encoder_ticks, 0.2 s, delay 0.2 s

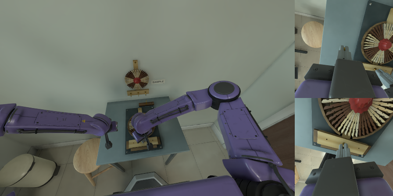R joints 100 20 65 117 -69 -79 89, 349 -13 856, 0 0 -100, 49 -87 0, 3. L joints 129 39 36 134 -95 -60 113, 425 167 891, 36 1 -93, 3 -100 0, 3. Torso joints 746. Base. Camera 129 -10 1462, 67 -9 -73, -13 -99 0
3182,2280,2791,3384,1265,1145,3058,3,3518,2494,2458,3571,969,1367,3333,3,746,0,0,2048

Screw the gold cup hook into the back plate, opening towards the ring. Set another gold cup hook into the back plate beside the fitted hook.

3186,2278,2788,3384,1266,1151,3106,0,3519,2494,2458,3571,970,1367,3332,0,746,0,0,2048
